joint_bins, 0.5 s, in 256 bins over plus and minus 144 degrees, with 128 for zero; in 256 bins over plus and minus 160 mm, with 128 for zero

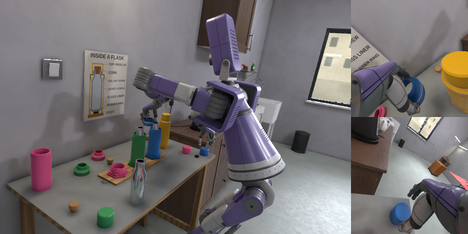R joints 119 46 -131 140 -98 94 36, 235 -246 75, -1 0 -100, -50 -87 0, 70, tips 15 4 125, 24 89 126, 6 89 126, -10 40 66. L joints 128 19 -111 104 57 -68 93, 534 -24 185, 1 0 -100, -100 8 -1, 65, tips 15 -7 125, 24 -87 126, 6 -87 125, -10 -43 56. Torso joints 432. Base. Camera -246 1052 571, 47 -85 -24, -85 -51 13

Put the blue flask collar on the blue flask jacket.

128 128 128 128 128 128 128 186 128 128 128 128 128 128 128 128 128 128 128 128 135 133 132 144 135 114 143 134 128 128 128 128 128 128 128 128 128 128 128 128 129 128 128 128
